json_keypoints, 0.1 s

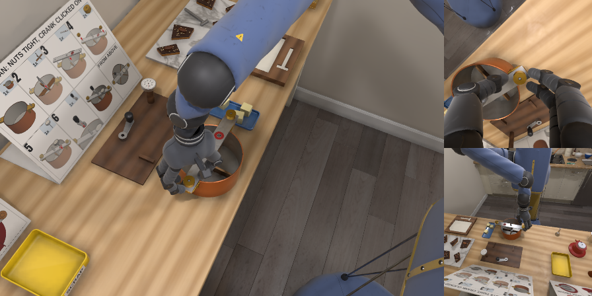R 696 103 115, -1 0 -100, 58 81 0, 36, tips 0 -30 176, 15 29 178, -15 28 178. Camera 467 454 901, 22 -50 -84, -86 -50 7
{"arm": {"points": [696.5, 103.3, 234.9, 679.3, 80.5, 115.0, 712.1, 126.1, 114.8], "thumb": [0.0, -30.2, 176.2], "index": [15.2, 28.6, 177.7], "middle": [-15.2, 28.4, 177.9]}}

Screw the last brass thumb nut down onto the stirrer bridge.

{"arm": {"points": [696.7, 104.0, 236.6, 690.9, 76.6, 116.6, 702.1, 131.6, 116.6], "thumb": [0.0, -30.0, 175.8], "index": [15.2, 28.4, 177.7], "middle": [-15.2, 28.5, 177.8]}}
